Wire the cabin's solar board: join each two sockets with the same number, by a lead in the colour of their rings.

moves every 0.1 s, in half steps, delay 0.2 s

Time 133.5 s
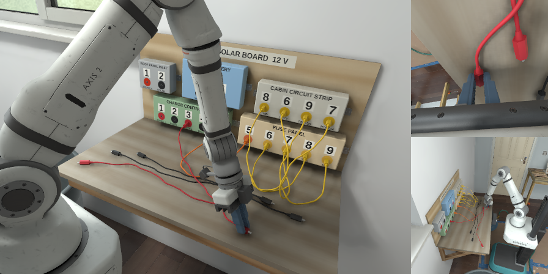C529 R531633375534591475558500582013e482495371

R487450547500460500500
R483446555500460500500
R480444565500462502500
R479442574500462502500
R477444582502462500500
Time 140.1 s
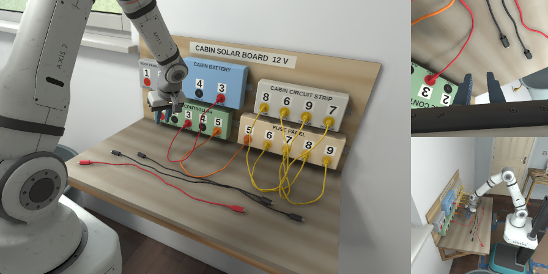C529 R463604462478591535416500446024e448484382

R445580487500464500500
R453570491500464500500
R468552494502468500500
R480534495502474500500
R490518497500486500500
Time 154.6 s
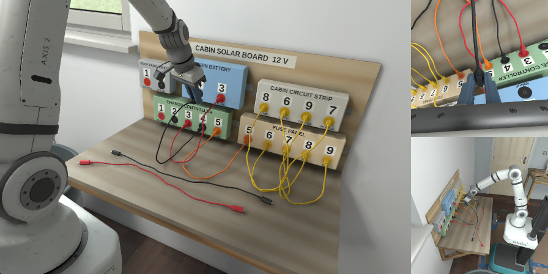C529 R494579462530591529430500571014e443478371

R496510590500472500500
R497526578502472500500
R498538564502474502500
R497540544502478502500
R498534528502482500500
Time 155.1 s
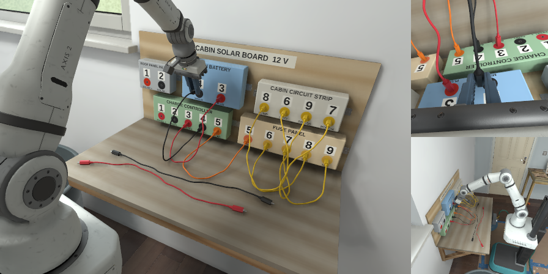C529 R492581486521591535414500552014e448486387

R499518512
hold
hold
hold
R500502500
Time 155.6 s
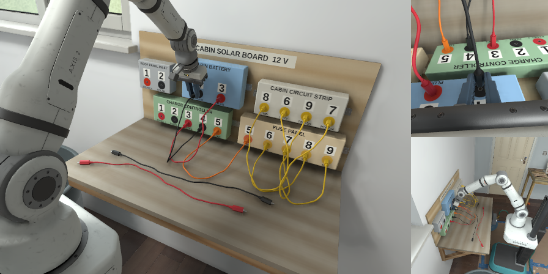C529 R492587491517591538409500542014e450491393

hold
hold
R504502504498498500500
R507502510498496500500
R509502513
R509502515
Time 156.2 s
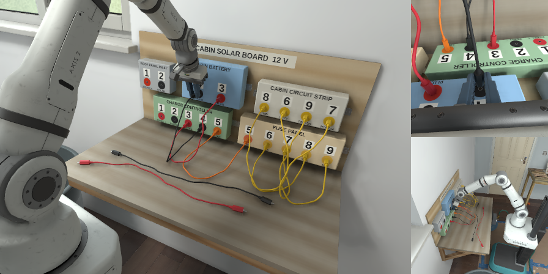C529 R492587492517591537409500542014e451491393

R509502519
R512502525
R514502529
R514502531
R512500529
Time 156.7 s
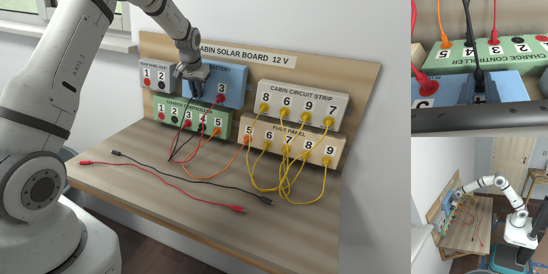C529 R494587495516592536409500541014e452495397

R512500525
R505500512
R498500498
R496500494
hold
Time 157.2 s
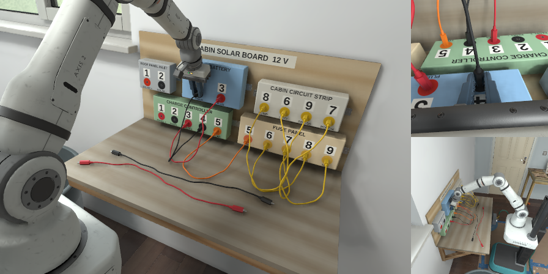C529 R495587496516592535409500541014e453496398

hold
hold
R500500498500500500500
hold
hold
hold
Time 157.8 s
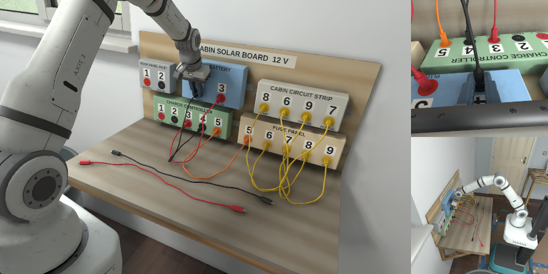C529 R494587496517591538409500541014e452494397

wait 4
R500500498500500500510
R500500498500500500509
hold
hold
R500502500
R498494498500492500500
R494482494500478500500
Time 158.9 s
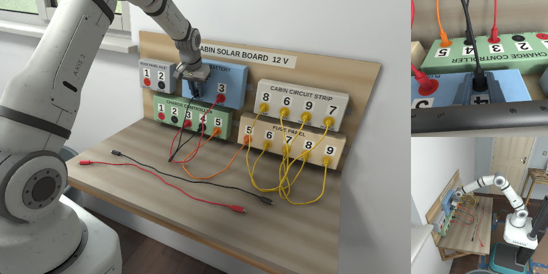C529 R495587496517591538409500541023e452494396

R483472489500466500500
R473468484500462500500
R461472478500462502500
R452474475502462502500
R444482470502460500500
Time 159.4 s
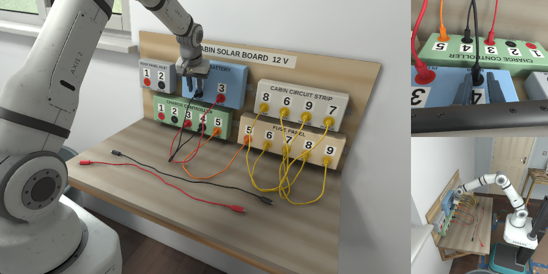C529 R491582493509591540402500521023e452491393

R436492466500460500500
R429504462500462500500
R425514461500462500500
R423522457500460500500
R419530457500460500500
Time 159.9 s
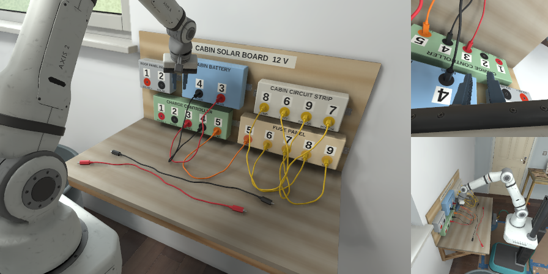C529 R476578485494591541401500485023e447485384

R417536457500462502500
R415542455500462502500
R415546453500460500500
R415550453500460500500
R415552455500462500500
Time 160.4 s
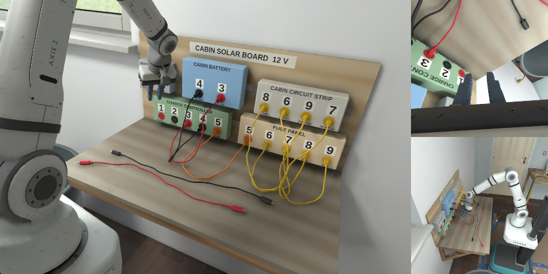C529 R454586473479591537413500451023e441481379

R417554455500462500500
R417556455498462502500
R419558455498460502500
R421558457500460500500
R425556459502462500500
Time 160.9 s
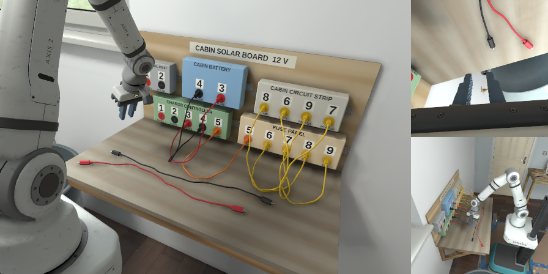C529 R432600460468591527436500423023e437481381

R429554458500462502500
R433554462500462502500
R440552466500462500500
R446548469500460500500
R454544475500460500500
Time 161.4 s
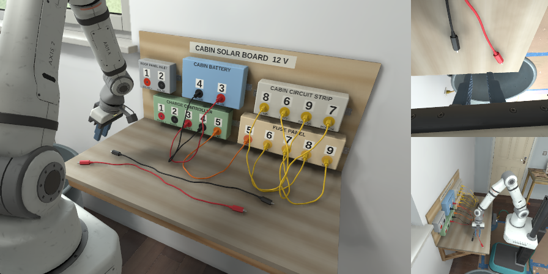C529 R412615449460591514467500405023e431485389

R465540478500462502500
R477532483500466502500
R485522489500470500500
R492514495500480500500
hold
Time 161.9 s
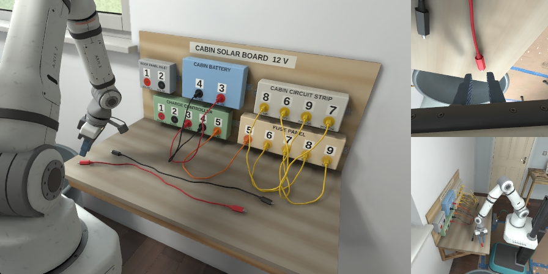C529 R401626442457590499502500400023e427491399

R500502500500498500500
hold
hold
R502512500
R502530500
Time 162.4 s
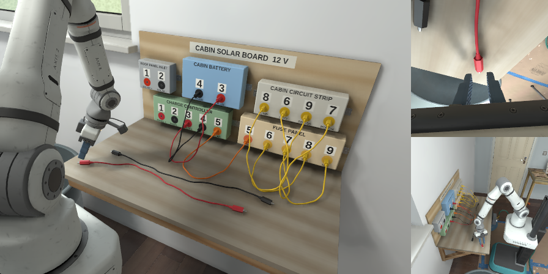C529 R400627441458590495512500401023e426493400

R500540500
R500536500
R500524500
hold
hold
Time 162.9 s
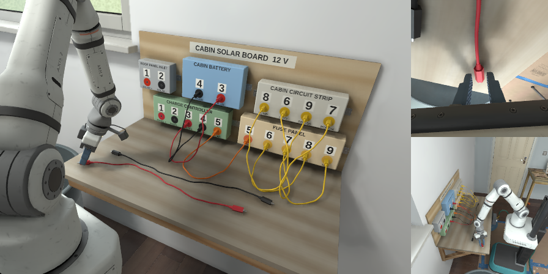C529 R400634441458590495512500401023e426497405

hold
R500502498500502500476
hold
hold
R500500500
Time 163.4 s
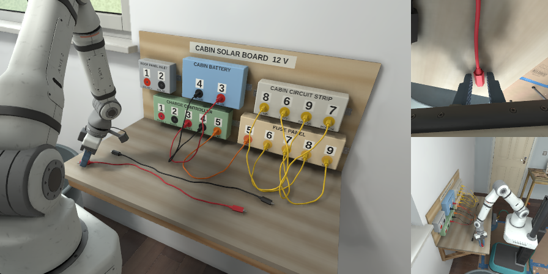C529 R400635441458590495511500401019e426498406

R500498500500502500500
R500488502500514500500
R502478506500528500500
R507466512500536500500
R513460521500538500500
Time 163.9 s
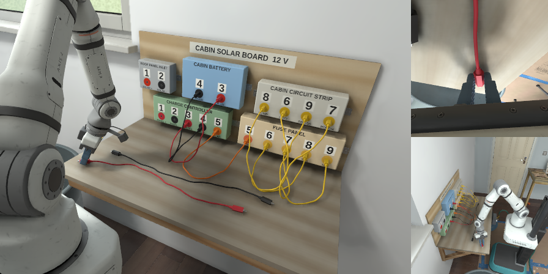C529 R400633442457590498504500400014e426497405

R520456529500538500500
R526454536500538500500
R531456542500540500500
R533460546500540500500
R537468550500538500500
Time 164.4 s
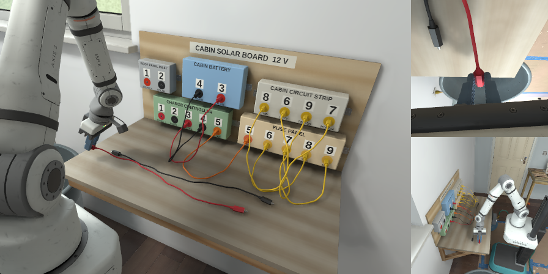C529 R405622449459590513469500405014e428489396

R539474554500538500500
R542480555500538498500
R544486557500538498500
R544492557500540500500
R546496559500540500500
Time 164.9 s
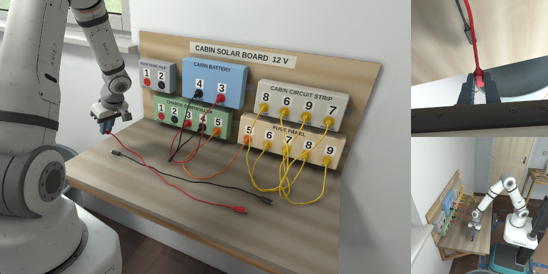C529 R415614463467591527437500422014e431487392

R546500559500538500500
R546502559500538500500
R546506559500540500500
R548506559500540498500
R546510557500540498500
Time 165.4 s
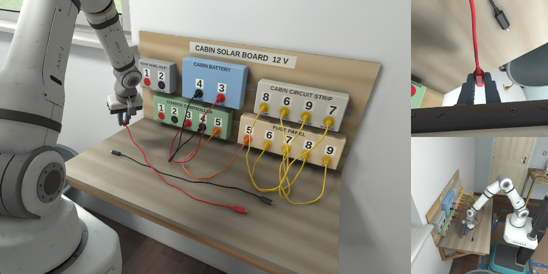C529 R427613479478591536413499450014e433490396

R546510557500540500500
R544514555500538500500
R543514551500538500500
R541516547502540500500
R539516546502540500500
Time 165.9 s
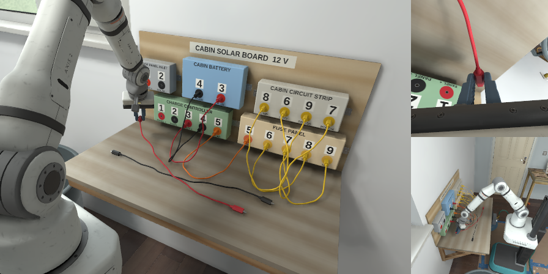C529 R439615495493591541401499484014e435497404

R535520542500540500500
R532520538500540498500
R528520530500540498500
R524516525500538500500
R517514517500534500500
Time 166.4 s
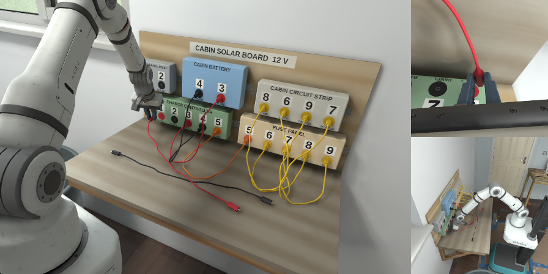C529 R449620507508591541402500520014e436505413

R511508509500528500500
R502504504500516500500
hold
hold
hold
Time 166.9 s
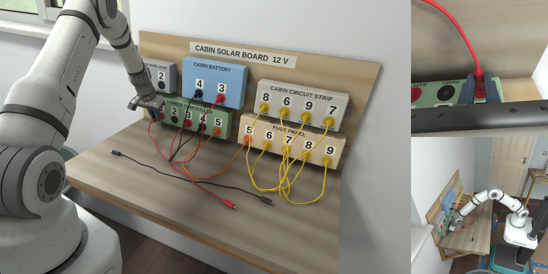C529 R452622510518591538409500542014e435510417

hold
R504502506502500500500
R509502513502502500500
R511502515
R509500515
R509500519
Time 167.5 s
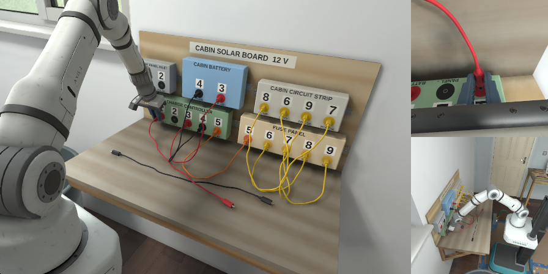C529 R453622512518591539410500543014e435511417

R514500529
R516502535
R514504529
R514504529
R514504527
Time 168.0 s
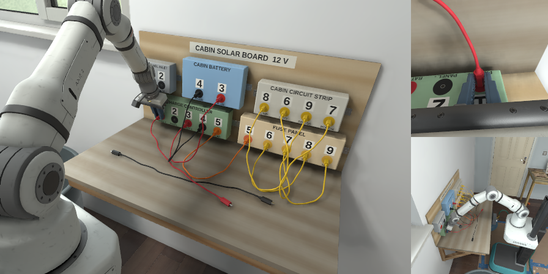C529 R454622515517591537410500543014e437514419

R507502512
R500502498
R498502496
hold
hold
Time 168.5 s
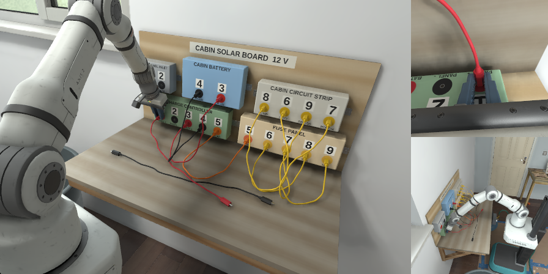C529 R454622515518591538410500543014e436514419

R500500498
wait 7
R500500498500500500510
hold
hold
hold
R500500500500502500500
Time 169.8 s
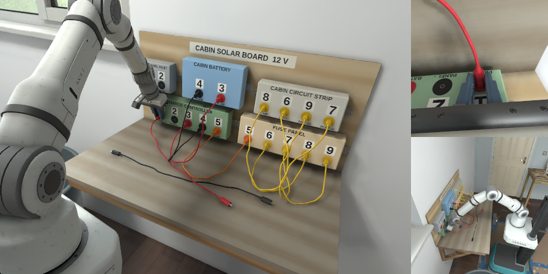C529 R454622515518590539410499543021e436513419

R500490496500514500500
R497476486500524498500
R494462470500532498500
R495452454500534500500
R496444438498534500500
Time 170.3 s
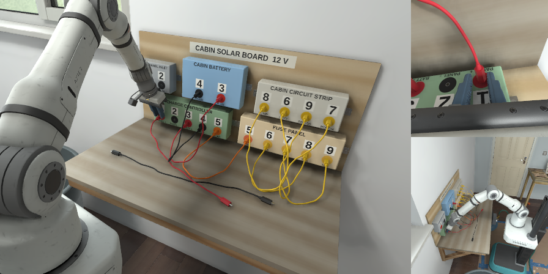C529 R454618513523590536415500553024e435512418

R495440426498534500500
R499440416500534500500
R506444409500536500500
R516450405498536500500
R526460404498534500500
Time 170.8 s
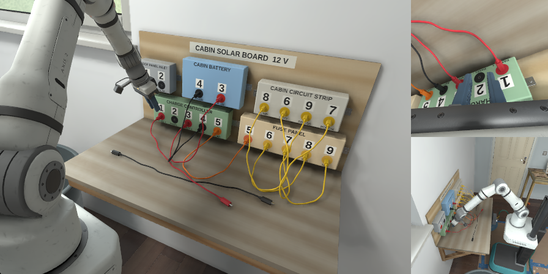C529 R454603494533590528437499577024e431497405

R540474403498534500500
R554488402498534500500
R564500406498534500500
R572510409498536500500
R577518415498536500500
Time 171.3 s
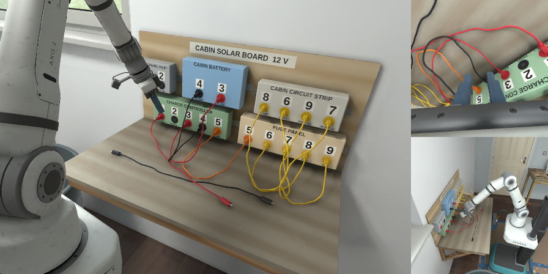C529 R465595469540591516464500593024e432485389

R577524417500534500500
R575526419500534500500
R575528419498534500500
R575532419498534498500
R573534419500534498500
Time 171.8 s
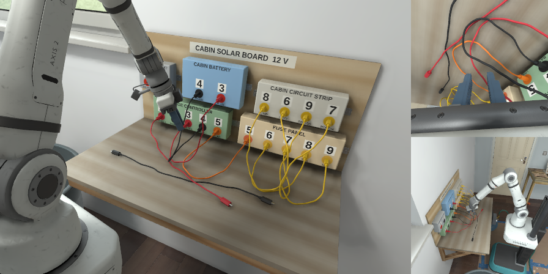C529 R485600447542591502496499600024e440482382

R569536417500534500500
R567536416500536500500
R563540416498536500500
R559542416498534500500
R555544420500534498500
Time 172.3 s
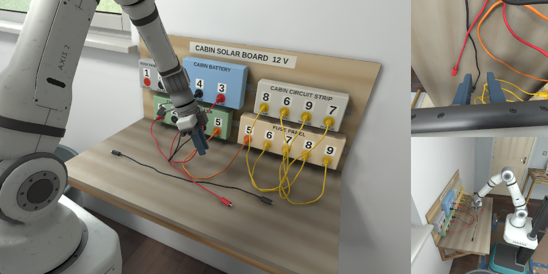C529 R505609425540591488528500596024e451484381

R549550425500534498500
R542556433498534500500
R533556446498532500500
R522546461500528500500
R512534475500522498500
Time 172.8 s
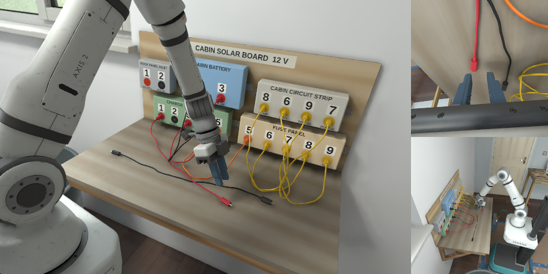C529 R519622405534591476557501582024e465490382

R505518488500514498500
hold
hold
hold
R500516500
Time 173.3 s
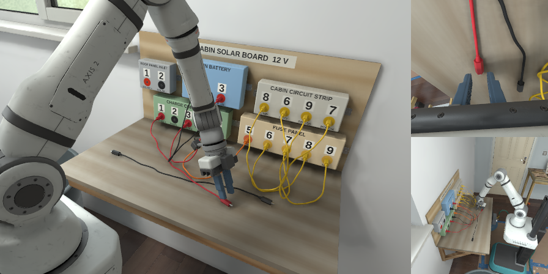C529 R521628401531591471568500574024e472495384

R500530500
R500534500
R500530500
R500518500
R500508500
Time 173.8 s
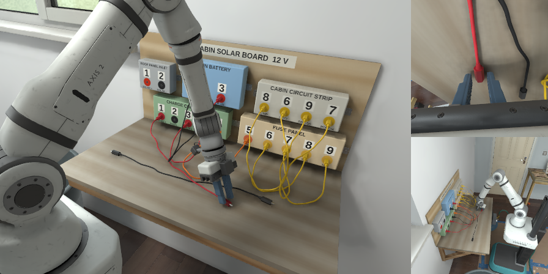C529 R521634401531591471567500574024e474498386

hold
hold
R500502500500500500475
hold
hold
hold
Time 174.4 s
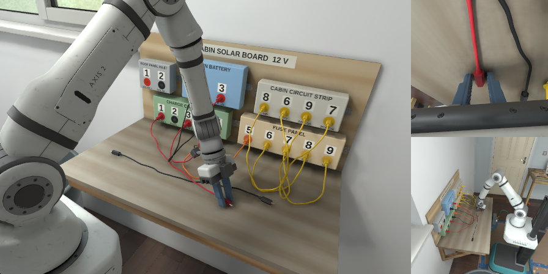C529 R521635401531591471568500574023e475499388

hold
hold
R500498500500498500500
R500488500500488500500
R498476502500478500500
R481460509500474500500
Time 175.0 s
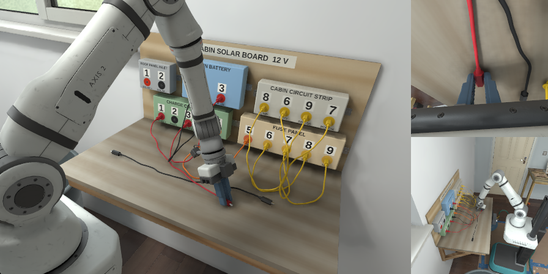C529 R521635401532591472566500575014e475499387

R457446517500472500500
R435436524500470500500
R422436527500470502500
R414448532500470502500
R408460536500470500500
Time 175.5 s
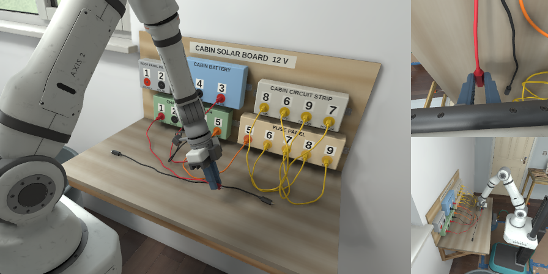C529 R511621405538591481545500589014e463489381

R402468540500470500500
R400472542500470502500
R403472546500470502500
R405472550500470502500
R407468554500470502500
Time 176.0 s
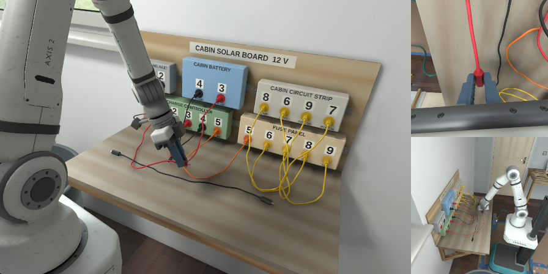C529 R485611414542591492518500598014e444479374

R409466556500470502500
R412466562500470502500
R416464569500470502500
R423466577500470500500
R431468585502470500500
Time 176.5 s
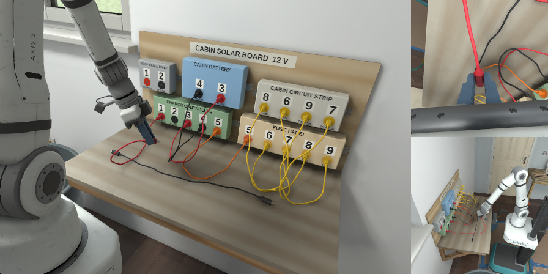C529 R461601429542591504490501599014e431476369

R442472592502470502500
R452476599500470502500
R463480605500470502500
R471482610500470500500
R479486612502468500500
